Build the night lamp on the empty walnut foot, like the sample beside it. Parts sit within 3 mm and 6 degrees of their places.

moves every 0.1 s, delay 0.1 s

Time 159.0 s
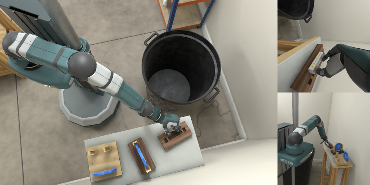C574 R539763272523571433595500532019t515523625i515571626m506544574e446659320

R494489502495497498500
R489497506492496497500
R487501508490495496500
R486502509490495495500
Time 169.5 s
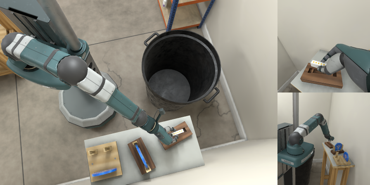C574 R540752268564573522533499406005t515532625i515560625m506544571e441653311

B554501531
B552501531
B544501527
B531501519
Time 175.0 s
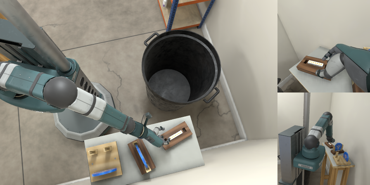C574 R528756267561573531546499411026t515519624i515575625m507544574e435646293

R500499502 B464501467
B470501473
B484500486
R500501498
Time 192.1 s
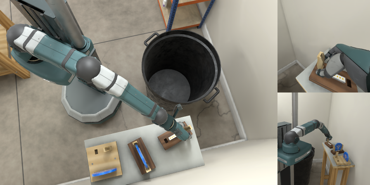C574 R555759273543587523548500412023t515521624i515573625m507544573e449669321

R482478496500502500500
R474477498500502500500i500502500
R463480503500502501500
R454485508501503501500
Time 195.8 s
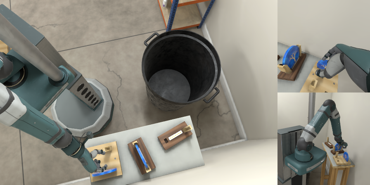C574 R455736238548587510520500402026t515519624i515575625m506544574e390616293

R493501505500501499500 B500500500
R486503512500502498500
R479508518501503497500
R478513520501503497500
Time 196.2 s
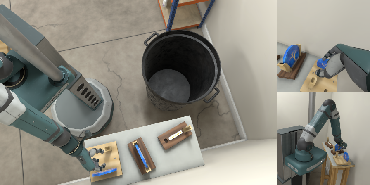C574 R452736241549586509518500402026t515519624i515575625m506544574e389615294

R486519516501502497500
R497524511
R503522506500499499500
R504516503500499500500
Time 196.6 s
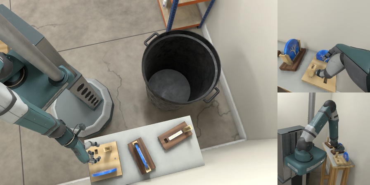C574 R447744247553584508515500401026t515519624i515575625m506544574e391618291

R503508501
R501503501
hold
R500500500
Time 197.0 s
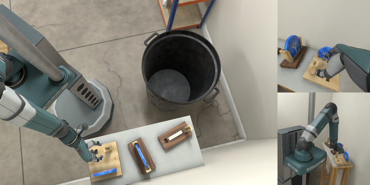C574 R448748248553584509516500401026t515519624i515575625m506544574e394622289

hold
hold
hold
R504506501500499500500
R508512501500498500500
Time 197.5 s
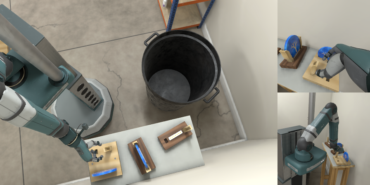C574 R448749248553584509516500401026t515519624i515575625m506544574e394622289

R510516501499497501500
R510516502t501503500i500496500
R509515503500498500500i500498500m500500499
R508513502500498500500t500503500i500497500m500499500
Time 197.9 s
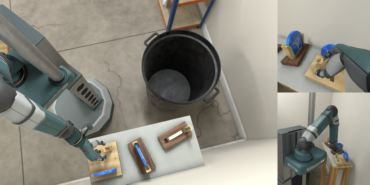C574 R452755249552585510520500402024t515520624i515574625m506544574e399627287

R507511501t500503500m500500499
R506509501500499500500t500501500m500500501
R503505501t500502500i500498500m500500499
Rt500499500i500501500m500500501
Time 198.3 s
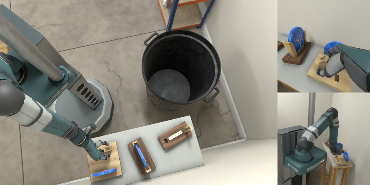C574 R455760249552585512522500402020t515523624i516572625m506544574e403631285

Ri500499500
Rt500504500i500496500
R500500500i500496500
Ri500496500
Rt500504500i500496500
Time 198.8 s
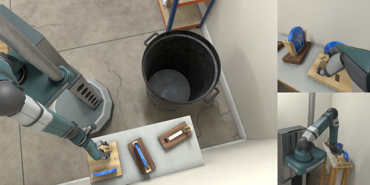C574 R455760249552585511522500402016t515526624i516569625m506543574e403632285

Rt499504500i499496500
Ri499496500
Rt500504500i500496500
Rt500499500i500498500
Rt500502499i500498499m500500499
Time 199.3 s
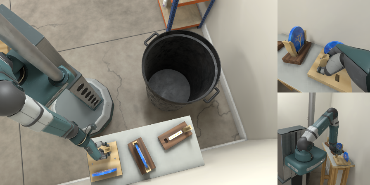C574 R455760249552585511522500402010t515529625i515565626m506543574e403632285

Ri500498499m500500498
R500499500t500505499i500497499m500500497
R500491500
R500483500m500500498
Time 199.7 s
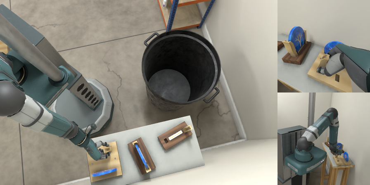C574 R455760249552585511522500402010t515529624i515565625m506544573e403632285

R499479501
R499478501
R500479500
R500482500
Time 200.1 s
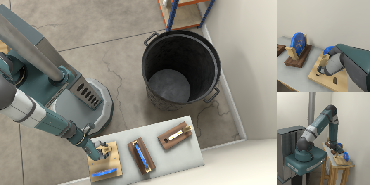C574 R455752249552585511522500402010t515530624i515565625m506544571e399625289

R500490500
hold
hold
hold
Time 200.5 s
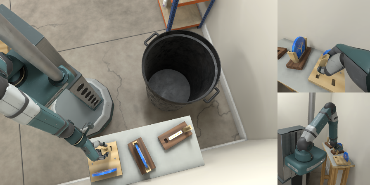C574 R455747249552585511522500402010t515530624i515565625m506544571e396622291

R500499501 B500500501
B496500510
B489500527
B482499544
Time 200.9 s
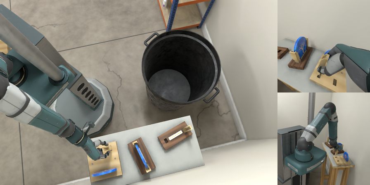C574 R457747252552585513524500403010t515530624i515565625m506544571e397622292

R502500503 B477499556
B475499558
B476499555
B481499546
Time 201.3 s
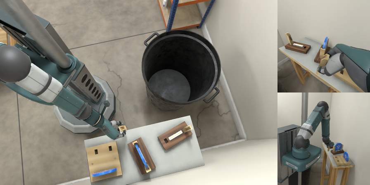C574 R477747278549585521540500408010t515530624i515565625m506544571e410622306

B488500530
B495500512
R498500497
hold
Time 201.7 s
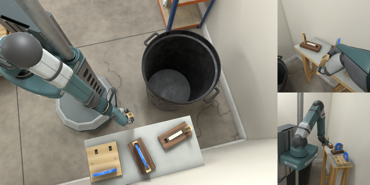C574 R484747290547585524546500411010t515530624i515565625m506544571e416622315

hold
hold
hold
hold
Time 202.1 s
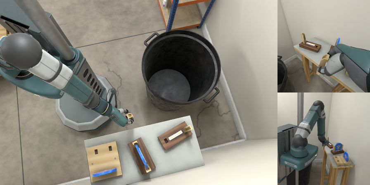C574 R484747290547585524546500411010t515530624i515565625m506544571e416622315

R508499495
R517497490
R526496484499500500500
R532495479498499500500
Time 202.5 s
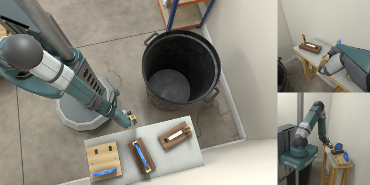C574 R489746287547585524546500411010t515530624i515565625m506544571e417622314

R538495475
R541494473499500500500
R541494472499500500500
R540494472498499500500
